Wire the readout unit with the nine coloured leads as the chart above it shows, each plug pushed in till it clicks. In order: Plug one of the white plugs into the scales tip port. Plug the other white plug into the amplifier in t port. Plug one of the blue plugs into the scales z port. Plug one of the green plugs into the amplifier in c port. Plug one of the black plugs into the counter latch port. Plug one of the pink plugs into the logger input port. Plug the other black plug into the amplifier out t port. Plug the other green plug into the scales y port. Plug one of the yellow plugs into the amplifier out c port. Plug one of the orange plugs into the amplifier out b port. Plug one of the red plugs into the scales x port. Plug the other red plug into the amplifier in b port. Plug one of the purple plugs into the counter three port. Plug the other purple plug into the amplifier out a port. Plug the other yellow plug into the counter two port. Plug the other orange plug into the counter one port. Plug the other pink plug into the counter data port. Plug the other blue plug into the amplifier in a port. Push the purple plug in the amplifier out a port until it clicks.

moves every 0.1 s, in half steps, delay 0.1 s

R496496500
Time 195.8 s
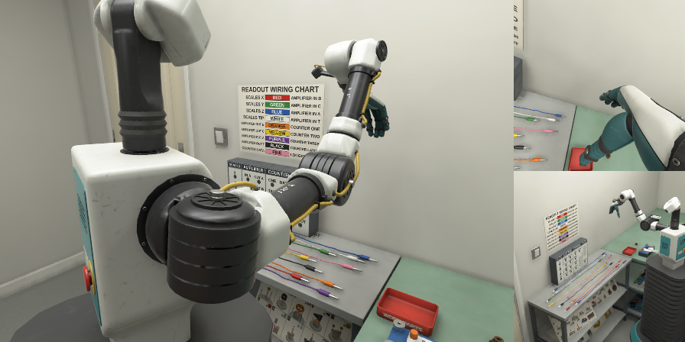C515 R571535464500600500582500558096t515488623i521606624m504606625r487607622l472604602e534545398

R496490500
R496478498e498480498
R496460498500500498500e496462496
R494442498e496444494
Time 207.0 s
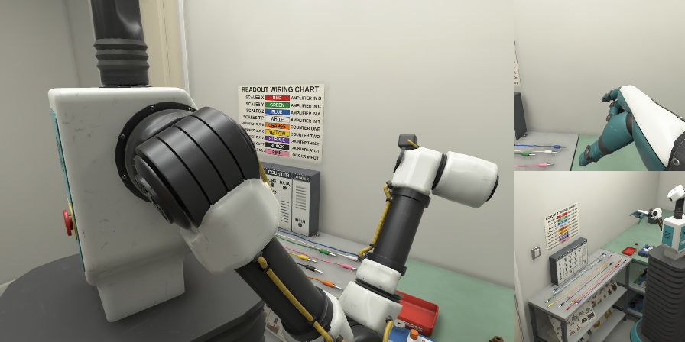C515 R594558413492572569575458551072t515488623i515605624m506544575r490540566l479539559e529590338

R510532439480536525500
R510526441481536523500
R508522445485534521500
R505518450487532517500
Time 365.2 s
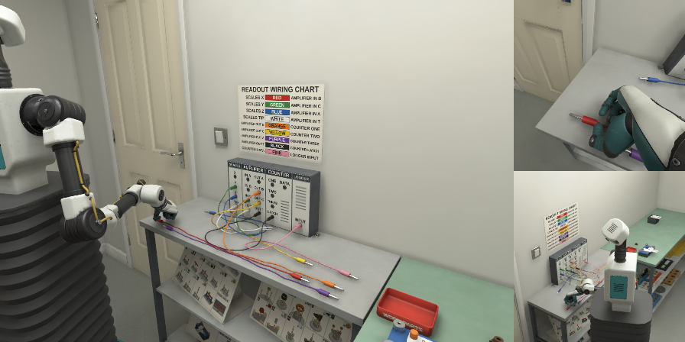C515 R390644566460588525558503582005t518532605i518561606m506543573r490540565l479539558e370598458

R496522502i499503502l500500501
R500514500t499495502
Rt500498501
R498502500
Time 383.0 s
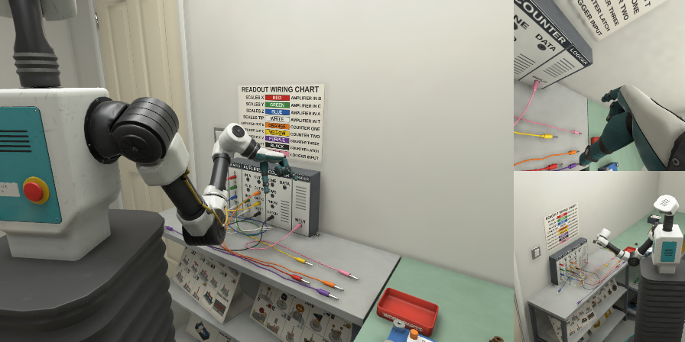C515 R520582494536590474585480549068t515490624i515602625m507543574r490541566l478539559e465591434

R512608431478476493500t500510500i500489500
R512610431478476495500t500509500i500489500
R510610431478478495500t500510500i500489500
R510608433478478495500t500510500i500488500
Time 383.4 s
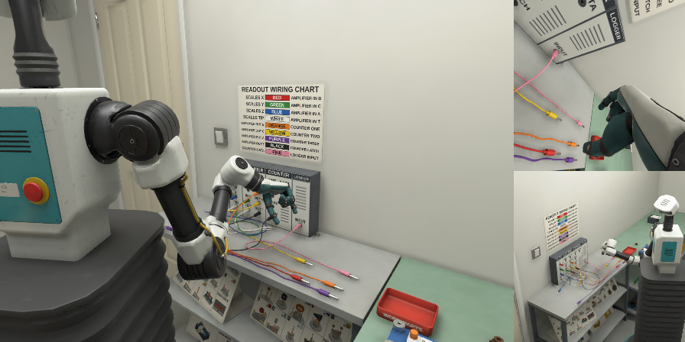C515 R523605480545583466575486565043t515505625i515581626m507543574r490541566l478539559e467599410

R510602437478478495500t500509500i500488500
R510596441480478495500t500509500i500494500
R509582449482480495500t500509500i500495500
R504550468t500511500
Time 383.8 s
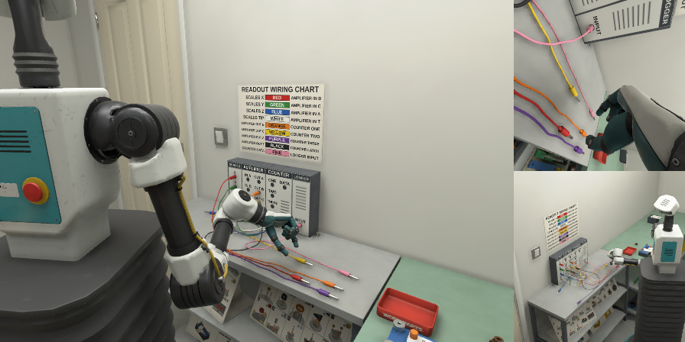C515 R526626467553576461563495577025t515516625i515568626m507543574r490541566l478539559e468600390

R499516488t500503499i500493499
R498500500500500500500t501516496i502482495m500500498r500500498l501500498
Rt500506499i500495499m499500500r500499500l501500500
Rt501515496i502490496m500500498r500500498l501500499
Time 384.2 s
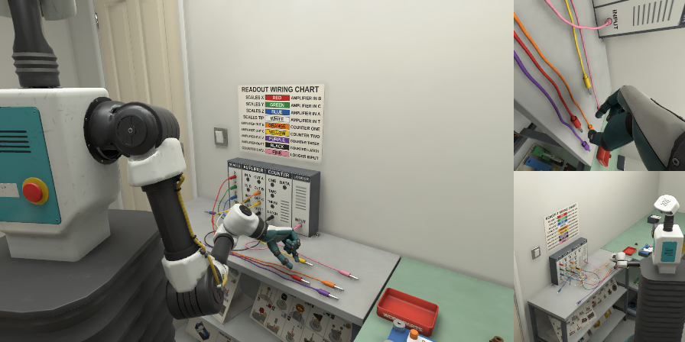C515 R526633463556573461559498580010t515526624i516560624m507543573r490541566l478539559e468600385

Rt499496502i498511503m500500502r500500501l500500501
hold
R498498502
Ri500504500
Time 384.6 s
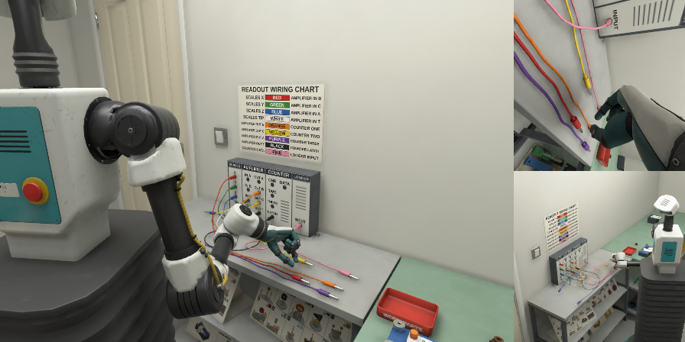C515 R527633463556573461559498580007t515531624i515562625m506543574r490540565l479539559e468600385

hold
R498496502
hold
hold
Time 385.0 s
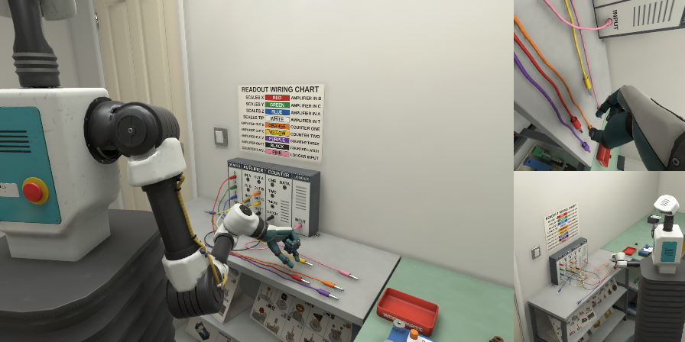C515 R527633463556573461559498580011t515528625i516565625m506544575r490540566l479539559e468600385

R502526494500502500500t501506499i500498500
R505552490500504500500t502518495i502486496m500500498r500500498l500500499
R505556488498504500500t500506499i500497499m500500499r499500500l500499500
R502536496t501516495i502486495m500500498r500500498l500500499
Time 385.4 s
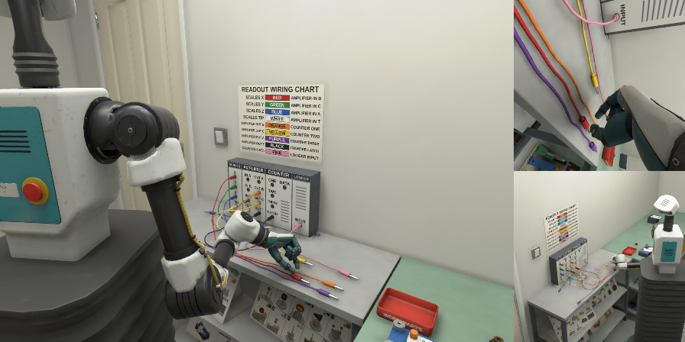C515 R527640462555573459561498579000t516539622i517558623m506544574r490540565l479539559e468600385

R504520506500502500500t499492502i499505502m500500501r500500501l500500501
R507508512t501504499i501495499m500500499r500500499l501500499
R507510510t501497501i499502501m500500498r500500498l501500498
R504514504t502493502i499504502m500500501r500500501l500500501
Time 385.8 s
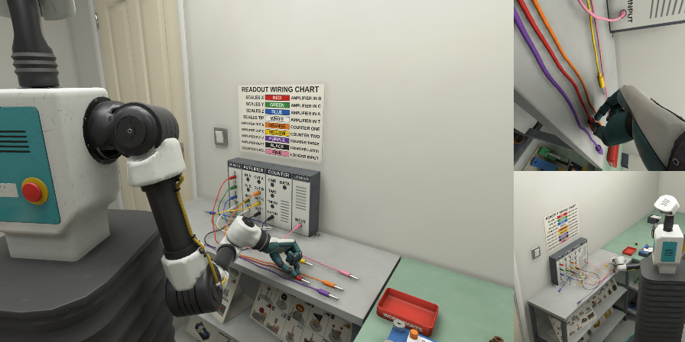C515 R528643463555573459562498579000t513540622i517556623m507544573r490540565l479539559e468600387

R502514500t504491503
Rt506491503l500500502
Rt508492503
Rt509494502
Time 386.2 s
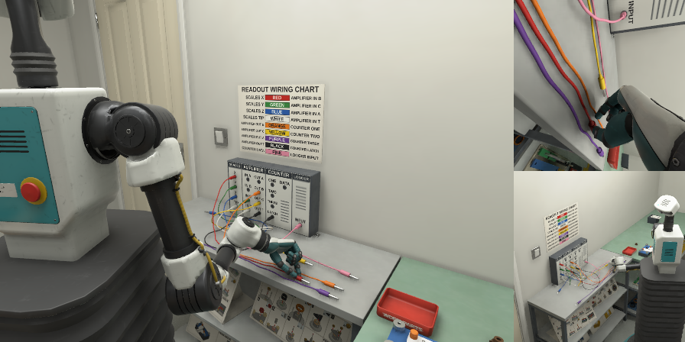C515 R528645463554573459562499579006t513531624i516561626m507543574r490540566l478539560e468600388

Rt503499501
Rt503500500
Rt504501500
Rt503505500i500497500
